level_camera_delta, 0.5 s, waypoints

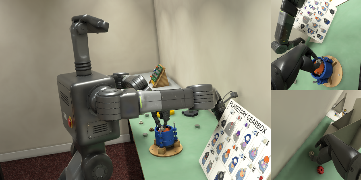R 388 580 1175, 22 98 0, 23 -5 -97, 19, tips 15 23 124, 15 71 125, 6 43 75, -10 40 66, -21 39 59. L 64 494 1235, 7 100 1, -80 5 60, 3, tips 15 -33 124, 16 -57 125, 6 -45 64, -10 -42 57, -22 -41 52. Base. Camera 628, -3 24 97, 99 12 0

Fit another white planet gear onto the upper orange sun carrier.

R500500500500500500499t500500501i501499500m500500500r500500500l500500500 L500513500500500500497t500493498i501506498m500500500r500501501l500500500 B500500500
